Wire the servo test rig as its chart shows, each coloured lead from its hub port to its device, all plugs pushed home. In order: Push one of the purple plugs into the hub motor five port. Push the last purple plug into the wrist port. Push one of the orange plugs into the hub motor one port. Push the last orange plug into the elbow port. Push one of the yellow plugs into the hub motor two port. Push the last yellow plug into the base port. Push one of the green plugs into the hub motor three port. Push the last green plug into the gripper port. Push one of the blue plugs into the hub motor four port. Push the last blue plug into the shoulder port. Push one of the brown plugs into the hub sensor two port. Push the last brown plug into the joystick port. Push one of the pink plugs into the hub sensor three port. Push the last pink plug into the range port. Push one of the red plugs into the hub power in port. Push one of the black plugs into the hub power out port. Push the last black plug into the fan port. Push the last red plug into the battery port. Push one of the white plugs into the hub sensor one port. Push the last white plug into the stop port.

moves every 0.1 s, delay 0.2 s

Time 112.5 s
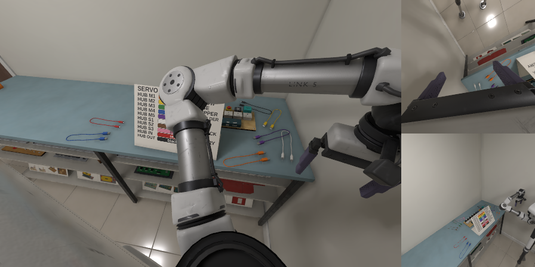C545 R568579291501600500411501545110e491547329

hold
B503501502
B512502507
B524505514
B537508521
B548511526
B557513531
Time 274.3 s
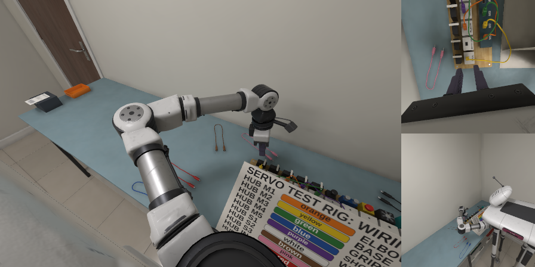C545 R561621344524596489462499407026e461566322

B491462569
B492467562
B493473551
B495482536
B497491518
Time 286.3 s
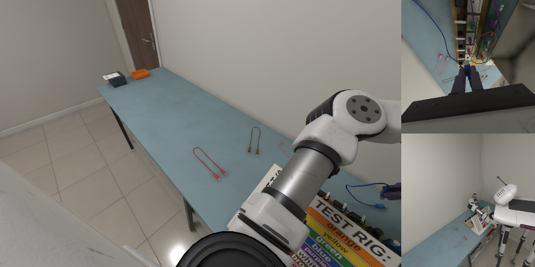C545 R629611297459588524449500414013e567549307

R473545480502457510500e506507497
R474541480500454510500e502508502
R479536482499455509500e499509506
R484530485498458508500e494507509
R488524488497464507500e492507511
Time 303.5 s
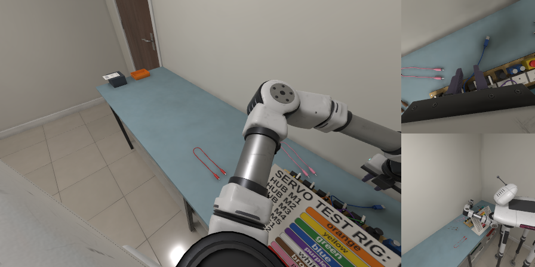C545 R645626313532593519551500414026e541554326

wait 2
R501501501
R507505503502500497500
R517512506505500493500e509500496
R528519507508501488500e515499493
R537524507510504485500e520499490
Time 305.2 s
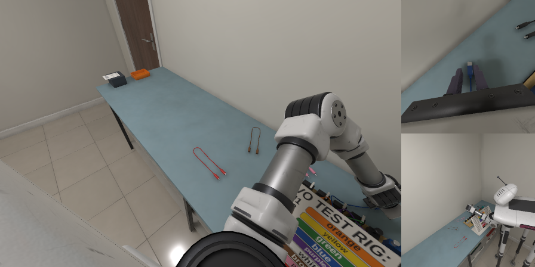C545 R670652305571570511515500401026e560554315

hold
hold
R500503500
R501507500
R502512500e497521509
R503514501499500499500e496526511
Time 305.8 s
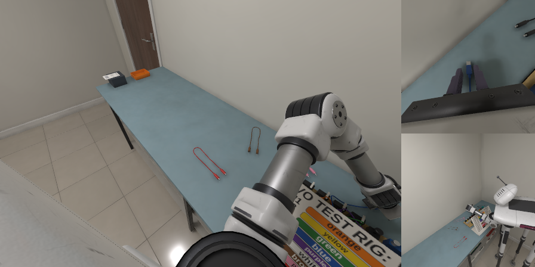C545 R670653305571570510514500401026e560554314

R504515502e497525509
R505512501e500521505
R504508500e499516504
R502504500e499511503
R500502501
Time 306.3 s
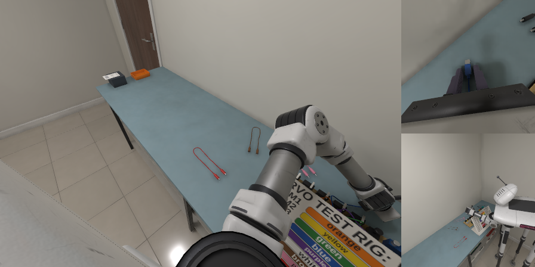C545 R672659305571570510514499401026e560565318

hold
R500500500
R500500499500500500474
hold
R500500500
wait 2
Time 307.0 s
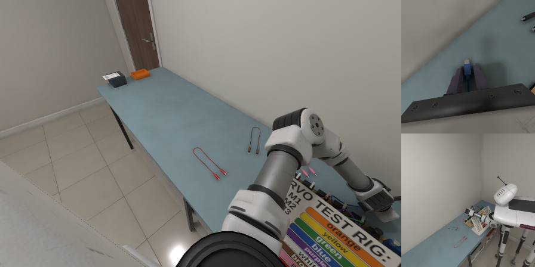C545 R672660305571570510514499401026e559567319

hold
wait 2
R500497500500499503500e504490495
R499492501499498507500e510478488
R499485501498498511500e514466481
R498480502498497513500e512466481
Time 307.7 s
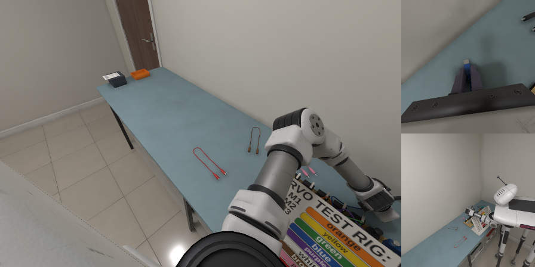C545 R672660305570570510515499401013e560566318

R497473503497495516500e506477488
R493464504495493522500e499495499
R488454505492492528500e499505502
R481447506490491531500e506502495
R475445508490490529500
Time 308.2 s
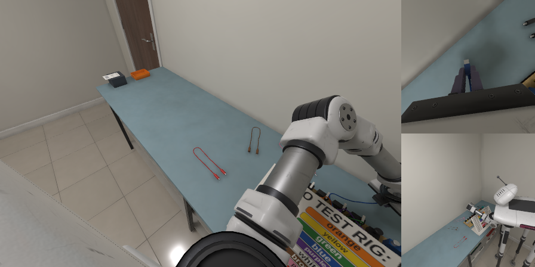C545 R671648307550586511522500402013e563555312

R468449512491489525500
R460455518493490521500
R453462523494491517500
R448467525494491513500e474488516
R445470527495491511500e468492521
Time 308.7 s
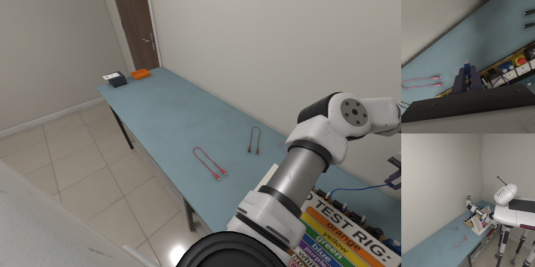C545 R658623312507600501537498407013e565551310

R446472527495491511500e467499522
R452474525496492510500e472497516
R460479520497493508500
R471485514498495506500
R482490509498497504500
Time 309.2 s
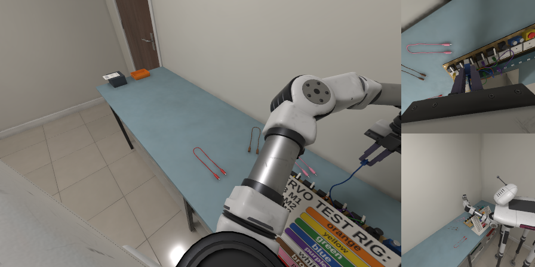C545 R633607324488599491550498413013e550547318

R492496505
hold
hold
hold
hold
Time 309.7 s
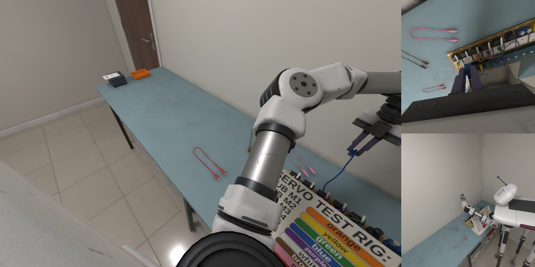C545 R624603328483598488554499416013e545545320

R499503500500500501500
R496511498498499503500
R491525494494498507500e507508500
R484539491490498512500e511511499
R478549488488497515500e514515499
R474554486486496517500e515520499
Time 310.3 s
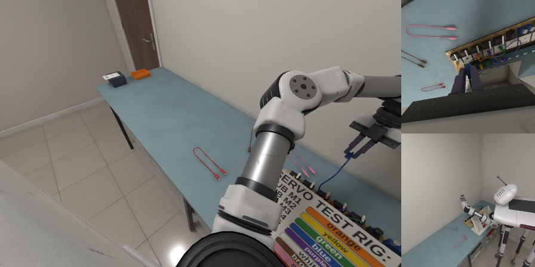C545 R623607327479597485555499416013e547547320

R471554486486494518500e516522498
R471547487487494517500e516519497
R474539489490494514500e513517498
R480528493493495511500e510513497
R487518495495497507500e507510498
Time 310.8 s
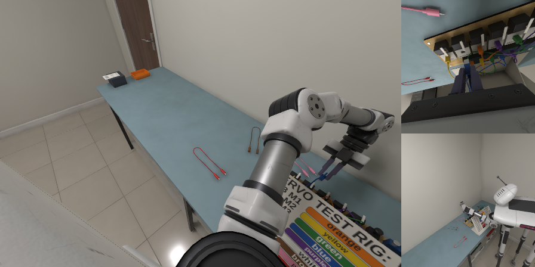C545 R610633321455581462562497421013e554556319

R494508498e503504499
R498503499e501501500
hold
hold
hold
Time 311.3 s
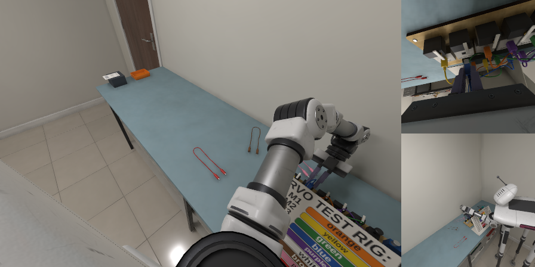C545 R604641319449572454566498425013e557560319

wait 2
R500498500
R500496500e498502503
R500494500e495502504
R500493500e495502504
R500494500e496501503
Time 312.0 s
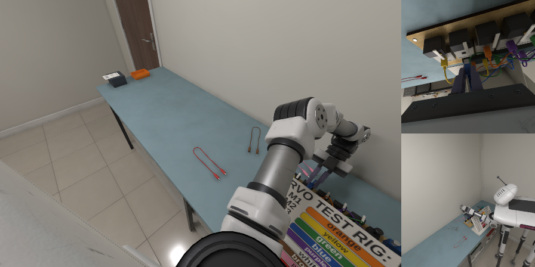C545 R604640319449572454566498424013e556560319

R499496500e495503504
R499498500e498505504
Re498505503
hold
hold
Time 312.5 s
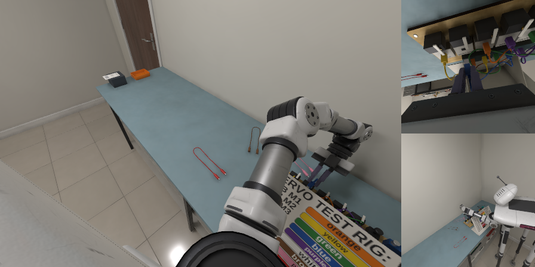C545 R604638319449572454565498424013e554561321

hold
R500504500500499501500
R500508500499499501500
R500511500
R500511500
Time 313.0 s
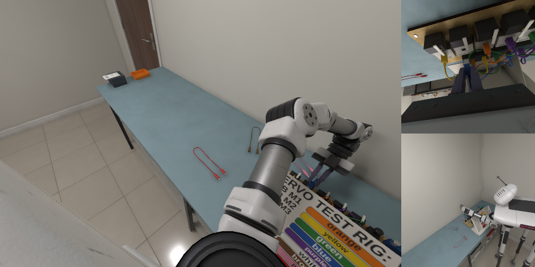C545 R604638319449572453566498425013e554562321

R500511500
R500510500
R500509500499500500500
R500506500
R500505500
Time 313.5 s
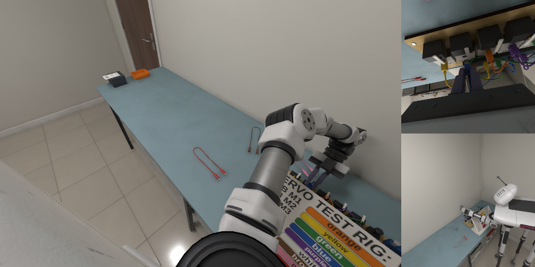C545 R604644319449571452566498425013e555566321

R500504500
R500505500
R500504500
hold
hold
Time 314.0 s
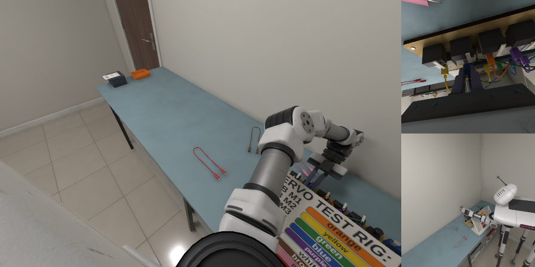C545 R604646319449571452566497425013e555568322

R501502499500500500500
hold
hold
R501504499
R500506499
R500508499501500499500
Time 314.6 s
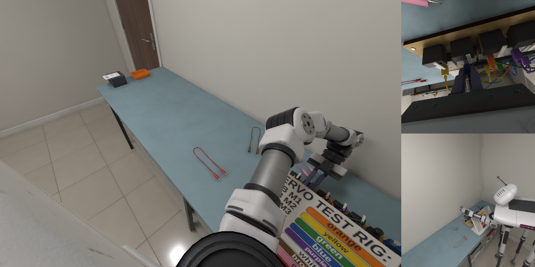C545 R604646319448571452566498425013e556569321

R501508499
R501509499
R501511499
R500513499500500498500
R500511499
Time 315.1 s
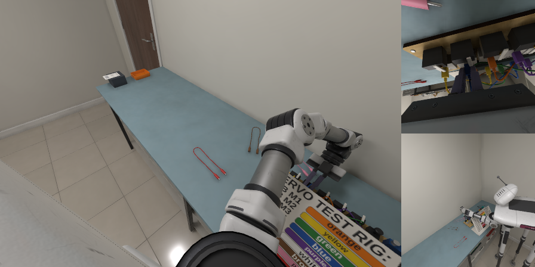C545 R604648319448571453566499425013e557570321

R500512499
R501511499
R501507499
R501503499501499499500
R500500499
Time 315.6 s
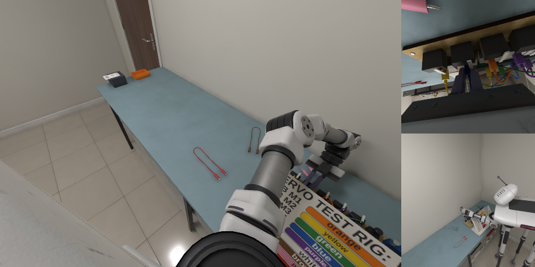C545 R604649319448571452566498425013e557571321

hold
R501502499499500500500
R501505499499500500500
R501504499
R500502499500500499510
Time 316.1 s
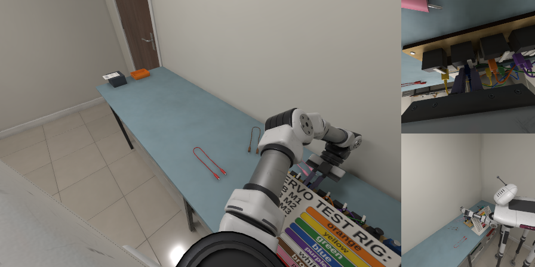C545 R604649319448571452566498425013e556570321

R500501499500500499509
hold
hold
hold
hold
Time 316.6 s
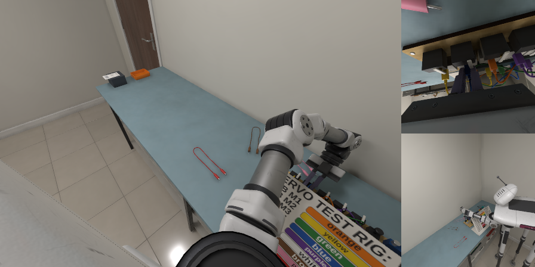C545 R604649319448571452566498425013e556570321

hold
hold
R502498502
R504494503
R506486505
R507478507
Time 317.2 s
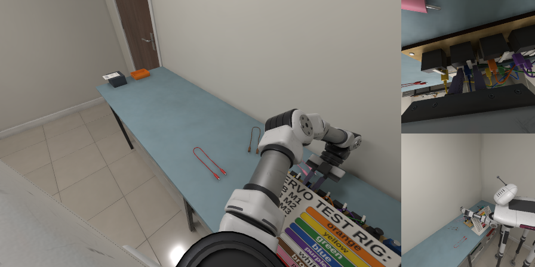C545 R604649319448571452566498425022e556570321

R507470510501503499500
R506467512501507496510
R503469513502515493500
R498474516504521489500
R495481518505528486500e484463500
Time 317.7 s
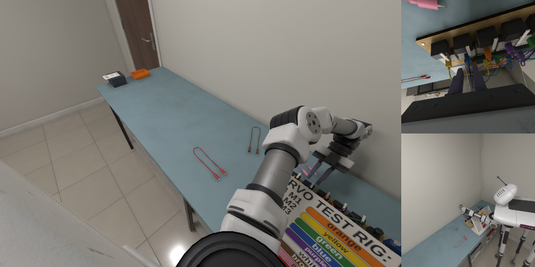C545 R607638323448573455563497422022e557566320

R493486520506532483500e474465505
R493489520506535482500e467472509
R492492521505535481500e457483515
R491494523501535481500e451493518
R488499526498534481500e445507522
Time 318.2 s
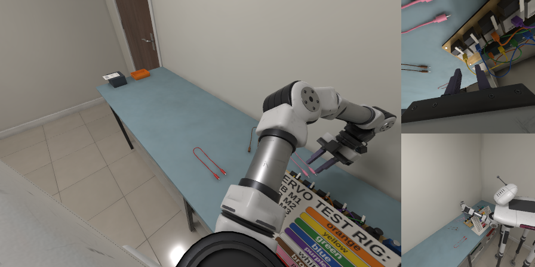C545 R605629332454588486518494402032e547551322

R485503529493533481500e443514521
R481507531489533482500e443520518
R479510532487533482500
R478511532486533482500
R477511532485533482500
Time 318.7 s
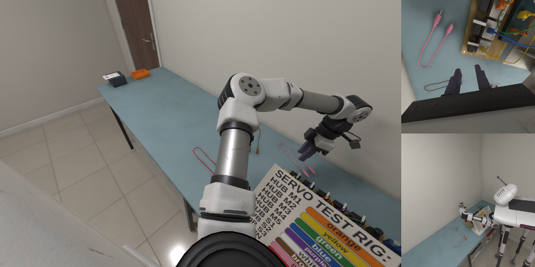C545 R599628345483599499458492409032e521553331

R477511532484533483500
R476514530484533484500
R476517528483531486500e497532503
R476522526482529488500e514530503
R476525525482526491500
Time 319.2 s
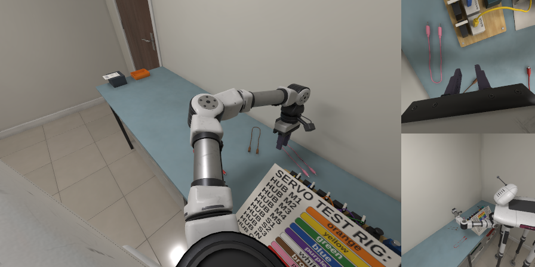C545 R587633361507597475414493449032e503570336

R479527521483523494500
R482524517485519496500
R487518511489514498500
R491511507494509499500
R496505503
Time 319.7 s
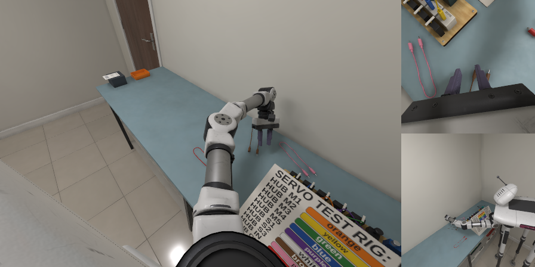C545 R576645373505583445400499490032e518585335

R499501501500502501500
R500500500
hold
hold
R499500501
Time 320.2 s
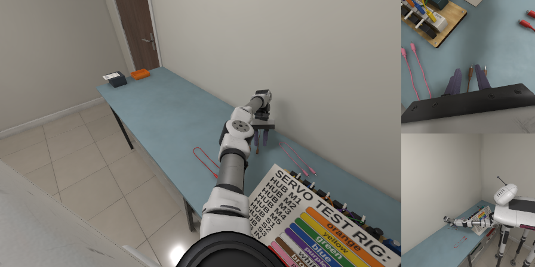C545 R574648375501580440400500499032e528588333

R498500501500499500500 B500501498
R495500502 B500502495
R493500503500498500500 B501502493
R490500504500498500500 B501502491
R488500505500498500500 B501503489
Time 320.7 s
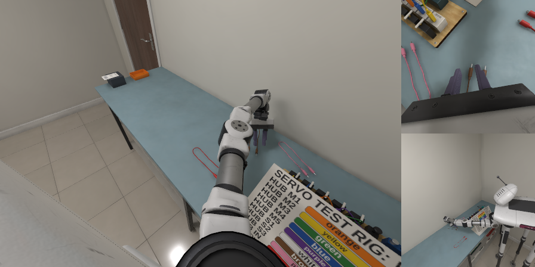C545 R572648375501580440400500498032e527588334

R486500506500498500500 B501504487
R483500507500497500500 B501504485
R481500507500496500500 B501505483
R480500507500496500500 B502505481
R477500507500496500500 B502506479
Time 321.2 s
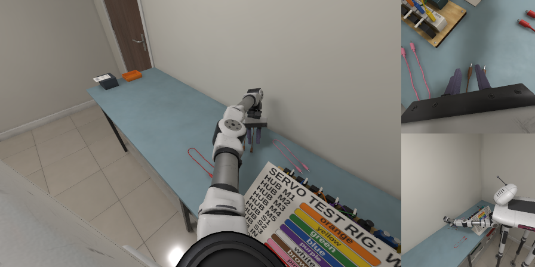C545 R566648378504580440400500493032e522588335

R476500508500496500500 B502506478
R475500508500495500500 B501506477
R473499508500495500500 B502506476
R472500507500495500500 B502507475
R472501507500495500500 B502507475
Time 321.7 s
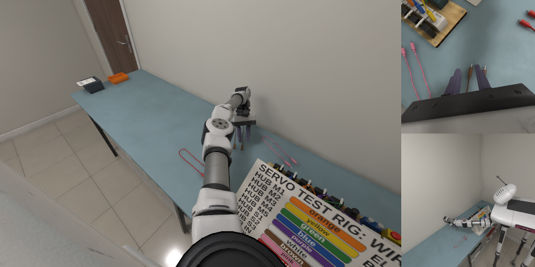C545 R554648382509580440401500485032e512588336

R470501507500495500500 B502507474
R470500506500495500500 B502507474
R471500505499495500500 B502507474
R471500505499495500500 B502507475
R471500505500495500500 B502507475
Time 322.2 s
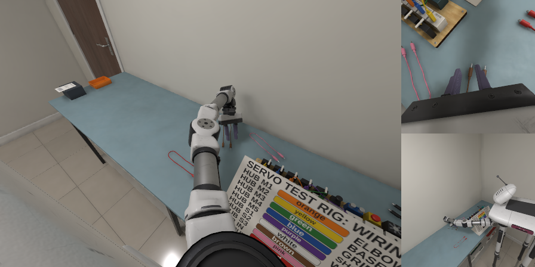C545 R539648385514580441403500477032e502588336

R472500504500495500500 B502507475
R473500503500495500500 B502506476
R475500502500496500500 B502506478
R476500502500496501500 B502506479
R478500502500496501500 B502505480
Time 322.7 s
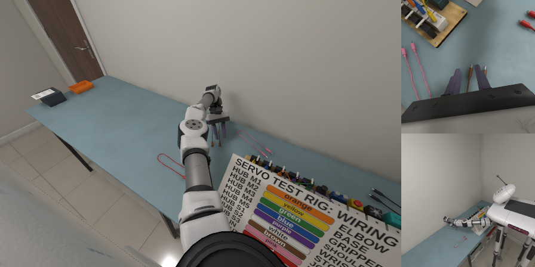C545 R526648387519579442405500468032e493588335

R479500502500497500500 B501505482
R482500501500497500500 B501504484
R484500500500497500500 B501504486
R486500500 B501503488
R489500500500498500500 B501503490
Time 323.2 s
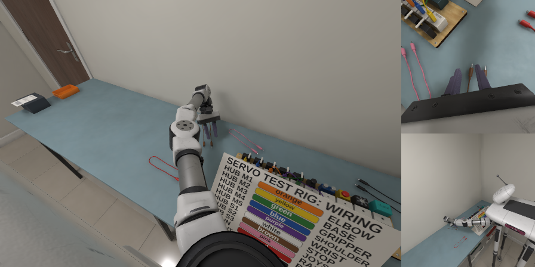C545 R515648388522580444407499463032e487588334

R492500500 B501502492
R494499500 B500501495
hold
R499500500
hold
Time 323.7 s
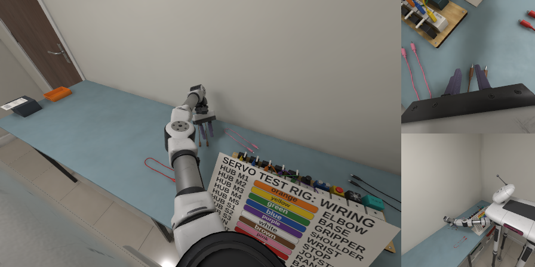C545 R511648388524580444408499460032e484588333

hold
R500500500
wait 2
R500505500
R500511501500499500500
R500520501499498499500
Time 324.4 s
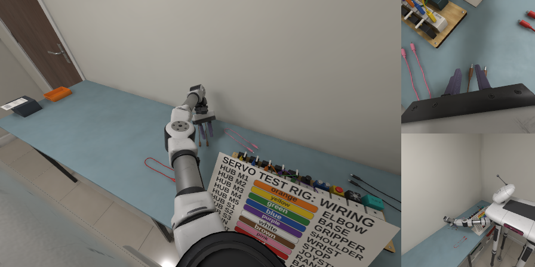C545 R510648388523580444408499461032e484588333

R500525501
R500525500
R500520500500499500500
R500513499
R500508499
